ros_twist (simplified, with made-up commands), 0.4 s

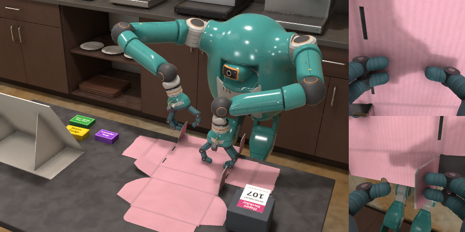R 432 -91 64, -3 38 -92, 8 -92 -38, 42, tips 0 -29 129, 12 30 130, -12 30 131. L 524 72 2, 1 1 -100, 7 -100 -1, 45, tips 0 32 129, 12 -30 130, -12 -30 130. Base. Camera 1756 504 910, -79 -39 -48, -45 89 1

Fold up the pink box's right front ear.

right_twist: {linear: {x: -0.004, y: 0.062, z: -0.053}, angular: {x: 0.15, y: 0.02, z: 0.00}}
right_gripper: {position: 0.034}
right_thumb: {thumb_x: 0.000, thumb_y: 0.003, thumb_z: 0.002}
right_index: {index_x: 0.000, index_y: -0.004, index_z: 0.001}
right_middle: {middle_x: 0.000, middle_y: -0.001, middle_z: -0.001}
left_twist: {linear: {x: 0.000, y: 0.000, z: 0.000}, angular: {x: 0.00, y: 0.00, z: 0.00}}
left_gripper: {position: 0.047}
left_thumb: {thumb_x: 0.000, thumb_y: 0.000, thumb_z: 0.000}
left_index: {index_x: 0.000, index_y: 0.000, index_z: 0.000}
left_middle: {middle_x: 0.000, middle_y: 0.000, middle_z: 0.000}
cmd_vel: {linear: {x: 0.000, y: 0.000}, angular: {z: 0.000}}
